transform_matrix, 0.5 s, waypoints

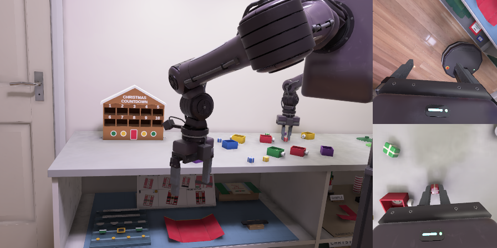R 424 -567 24, 0 0 -100, -80 -60 0, 20. L 271 387 72, 0 0 -100, 0 -100 0, 110. Base. Camera -180 930 372, 65 -73 -20, -74 -67 6
right matrix: 0.602 -0.798 -0.005 0.424 -0.799 -0.602 -0.001 -0.567 -0.002 0.005 -1.000 0.024; gripper: 0.020
left matrix: 1.000 0.000 -0.003 0.271 0.000 -1.000 -0.001 0.387 -0.003 0.001 -1.000 0.072; gripper: 0.110
base: 0.000 0.000 0.000

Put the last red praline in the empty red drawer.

right matrix: 0.568 -0.823 -0.001 0.457 -0.823 -0.568 0.000 -0.522 0.000 0.001 -1.000 0.074; gripper: 0.017
left matrix: 1.000 0.000 -0.003 0.271 0.000 -1.000 0.000 0.387 -0.003 0.000 -1.000 0.072
